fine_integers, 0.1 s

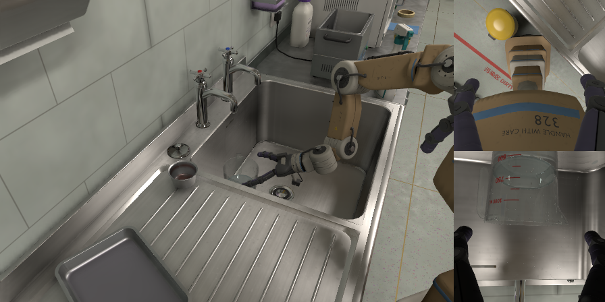R 341 -602 779, 68 -57 -45, 64 77 0, 126, tips 0 -81 142, 0 79 143. L 283 -25 1237, 0 0 -100, 0 -100 0, 126, tips 0 75 146, 0 -74 147. Camera 689 201 1560, -24 -74 -63, -95 31 -1
34051,-60160,77909,7069,19456,-4361,12610,0,-8051,14249,0,7940,14317,28253,-2507,123671,-31395,11,28,12610,0,7456,14602,0,-7407,14654

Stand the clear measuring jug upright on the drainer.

31370,-60147,75540,5868,19487,-3700,12610,0,-8009,14234,0,7967,14305,28277,-2488,123666,-31402,11,10,12610,0,7456,14602,0,-7407,14654
